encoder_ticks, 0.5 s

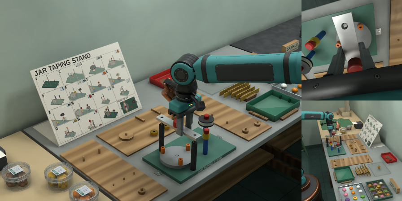R joints -10 -13 115 0 78 21, 515 79 138, 0 0 -100, 19 98 0, 29. Base. Camera -201 1247 997, 52 -71 -48, -81 -59 0
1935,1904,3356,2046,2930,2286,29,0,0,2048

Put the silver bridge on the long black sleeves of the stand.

1935,1906,3370,2047,2913,2285,0,0,0,2048
